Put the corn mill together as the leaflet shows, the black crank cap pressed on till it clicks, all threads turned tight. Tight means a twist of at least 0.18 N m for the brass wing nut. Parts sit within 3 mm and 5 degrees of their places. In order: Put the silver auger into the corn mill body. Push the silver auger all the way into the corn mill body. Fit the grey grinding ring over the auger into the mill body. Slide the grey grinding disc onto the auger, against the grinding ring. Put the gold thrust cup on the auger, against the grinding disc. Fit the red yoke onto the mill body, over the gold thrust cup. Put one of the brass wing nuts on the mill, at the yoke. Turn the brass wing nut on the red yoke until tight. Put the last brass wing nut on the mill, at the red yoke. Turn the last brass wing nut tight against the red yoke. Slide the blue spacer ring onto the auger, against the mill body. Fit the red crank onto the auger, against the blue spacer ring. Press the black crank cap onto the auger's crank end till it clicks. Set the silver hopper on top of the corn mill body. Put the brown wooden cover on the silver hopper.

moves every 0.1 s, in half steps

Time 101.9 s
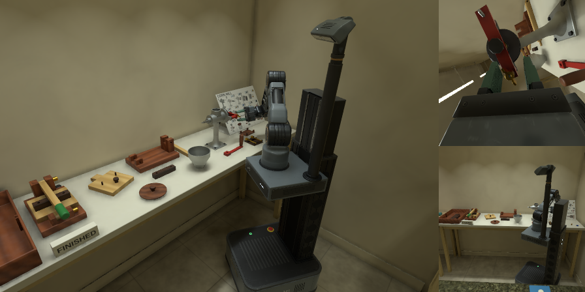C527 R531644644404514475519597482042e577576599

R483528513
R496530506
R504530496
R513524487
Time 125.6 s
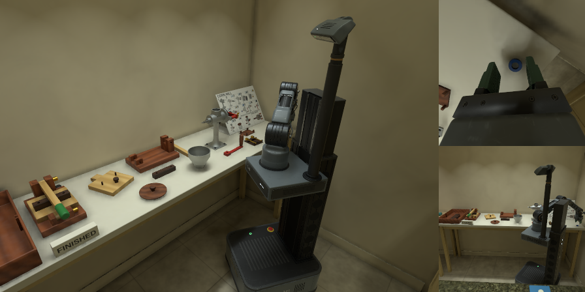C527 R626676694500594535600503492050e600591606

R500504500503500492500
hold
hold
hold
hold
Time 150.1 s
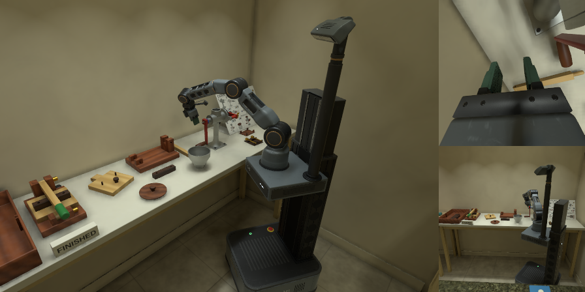C527 R465649631523593530545518412042e524581574

hold
hold
hold
B500500505
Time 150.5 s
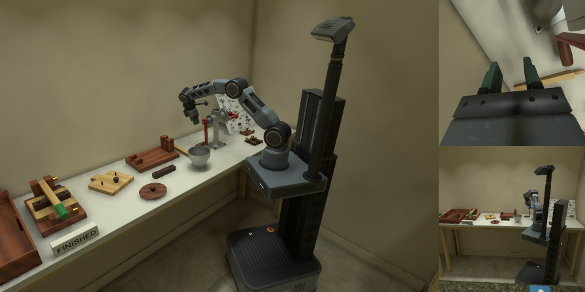C527 R465649631522593529544517412042e524581574

B500500518
R498500498 B500500536
B500500552
R498500498 B500500559
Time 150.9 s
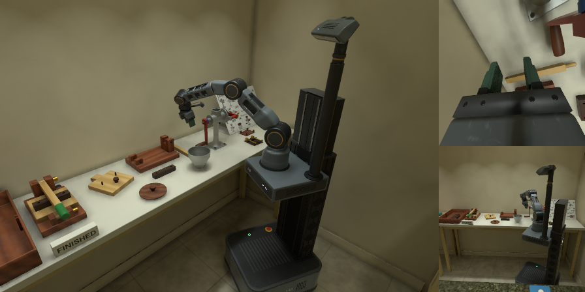C527 R458649618519593531552517416042e522581568

R500500498502498500500 B500500559
R500500500 B500500551
R500500500500500500500 B500500537
R500500502 B500500519
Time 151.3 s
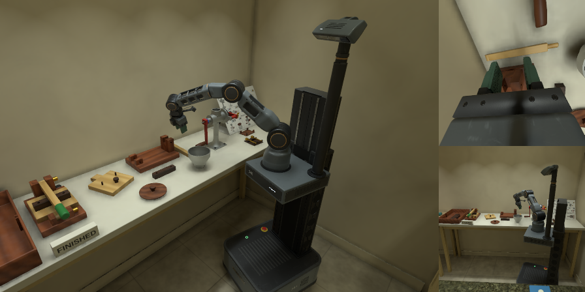C527 R448649596513593534565518426042e520581556

R502500504 B502500505
B508500500
B516500502
B524500506
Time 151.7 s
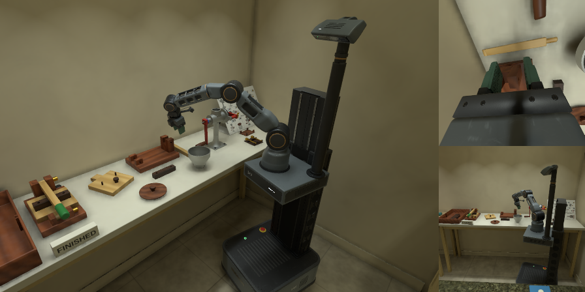C527 R445649593513593534566518427042e517581554

B531500510
B538500512
B544501513
B550501515
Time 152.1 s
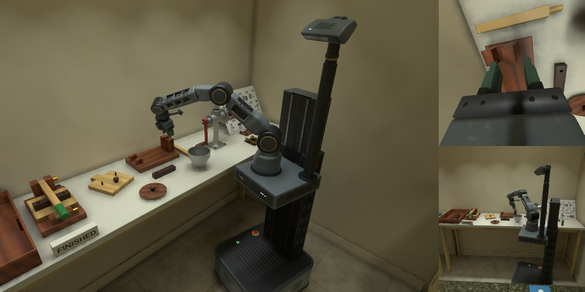C527 R429649580512593535568518429042e502581543

B555501515
B560501515
B563501517
B566501519
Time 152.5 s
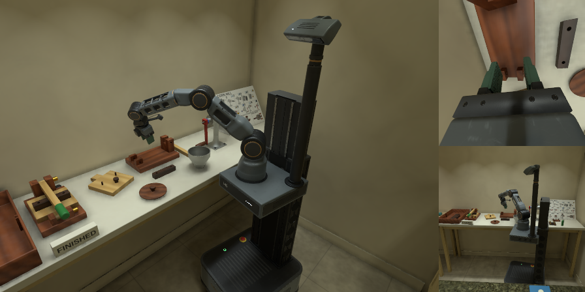C527 R405649557510593535572518433042e481581524

B568501519
B569501519
B569501519
B568502520
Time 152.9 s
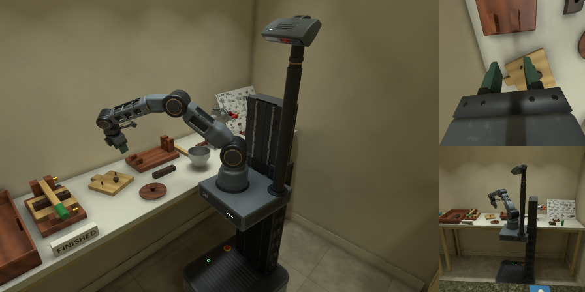C527 R379649530508593536576518437042e456581501

B567502519
B564501516
B561501514
B556501516
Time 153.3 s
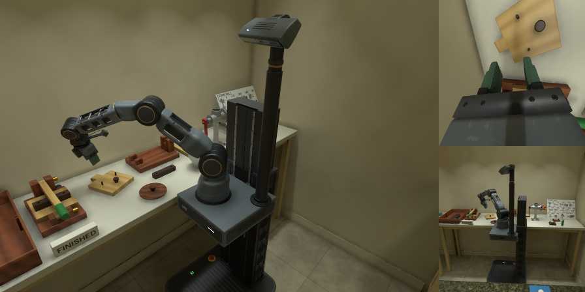C527 R356649502506593536579518442042e435581478

B552501515
B546501512
B540501510
B533501508
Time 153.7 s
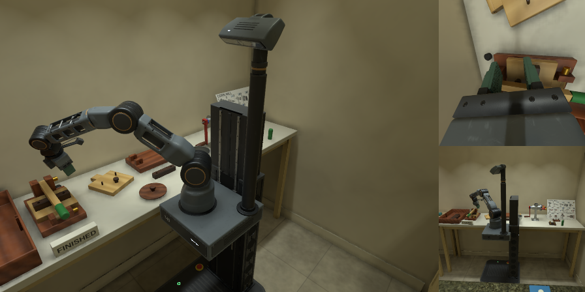C527 R340649481504593537582518445042e420581460

B526500506
B518500504
B511500503
hold
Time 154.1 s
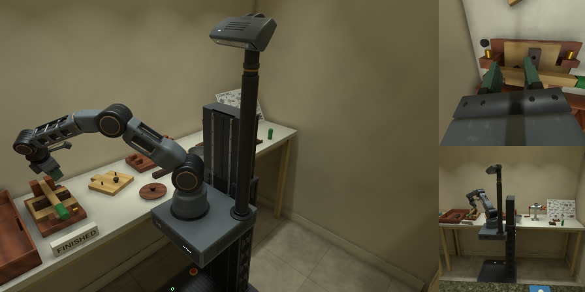C527 R334649473504593537582518446042e414581453

hold
hold
hold
R493506512494502504492 B500500500
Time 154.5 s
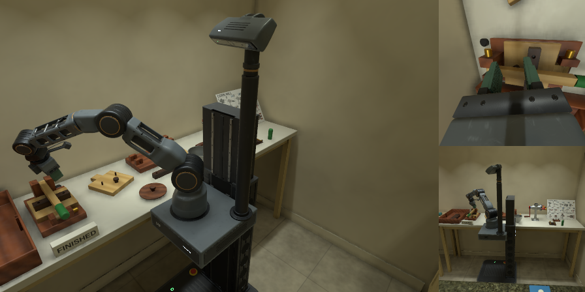C527 R334649473504593537582518446042e414581453

R484510527485504507500
R475512544477504512500
R466512554473506514500
R461510563471508516500
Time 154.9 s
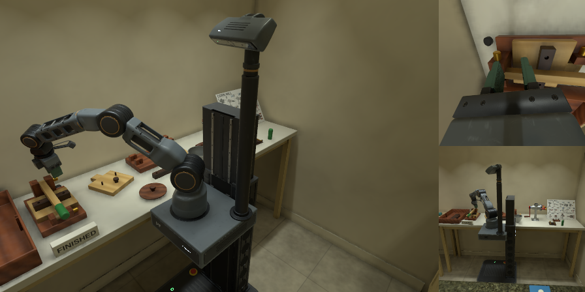C527 R329652481497598522579515441034e412584460

R461512567471508518500
R463516563471508518500
R466520556471508516500
R468524546471508516500
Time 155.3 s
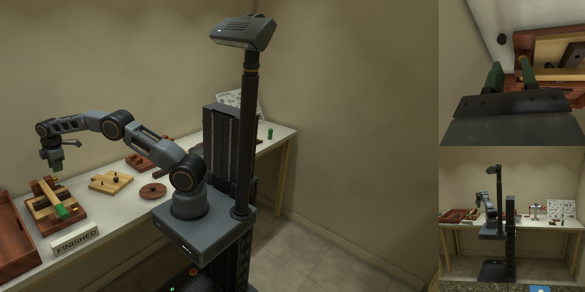C527 R321655495485599499573510433034e408594472

R475526536473508516500
R480528525473508516500
R483530515475508516500
R482542505481508513500
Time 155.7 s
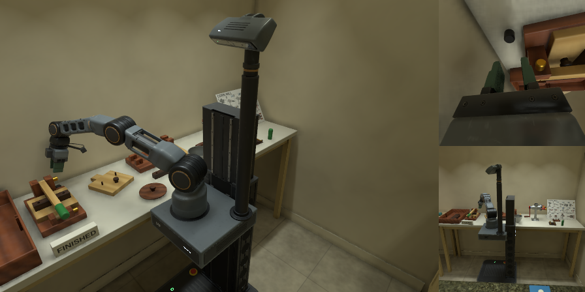C527 R316661501473594480568504427034e407602480

R478554496485508509500
R477552486487506509500
R481540485487504509500
R489526487491502507500
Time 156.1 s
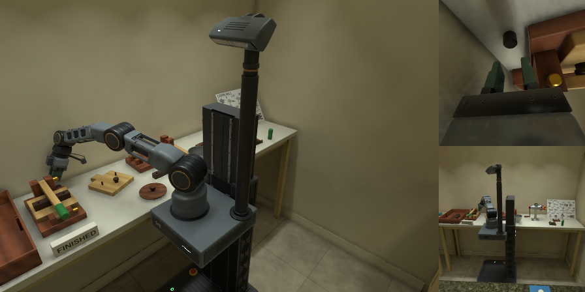C527 R311672499465589472564501424034e404609481

R492516493496502504500
R496508498498500502500
hold
hold
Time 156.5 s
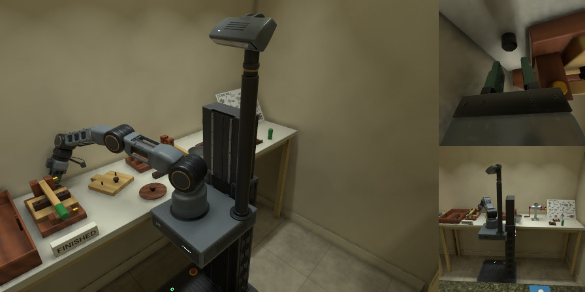C527 R310674498463588470564500423034e404611482

hold
hold
R502518498
R502534498498500502500
R500540500
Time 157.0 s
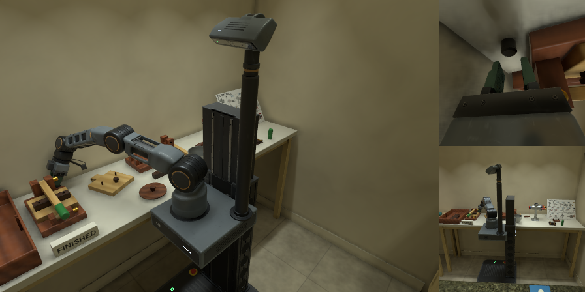C527 R310678498463588469564500423034e404612482

R500538502
R500530500
R500520500
R500510500
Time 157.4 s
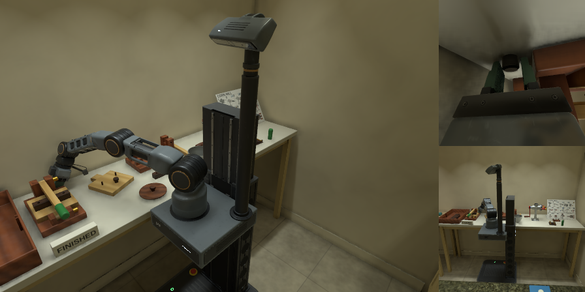C527 R310685498463587469564500423034e403616482

hold
hold
R500500500500500500466
hold
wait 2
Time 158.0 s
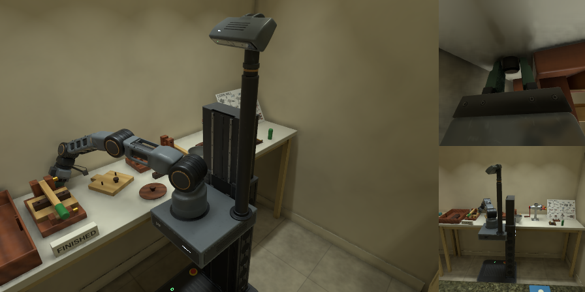C527 R310685498463587469564500423027e403616482

hold
hold
R500496500
R502482502
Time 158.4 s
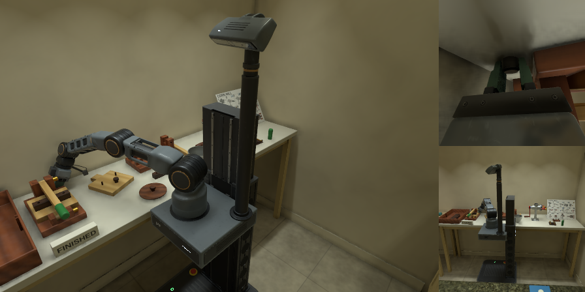C527 R310684498463587469564500423027e403616482

R507466509
R526460532
R542464555500500498500
R557468567502500494500
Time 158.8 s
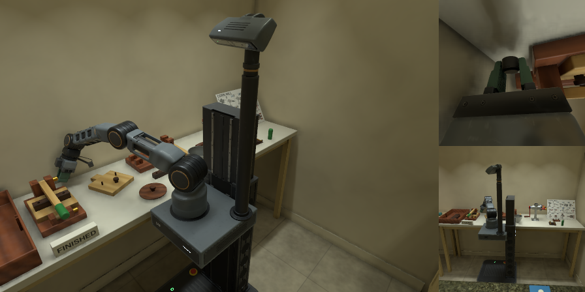C527 R317676507463588469564500423026e406609485

R565472569507498488500
R569474569513496481500
R573478570518494475500
R577478570518494473500
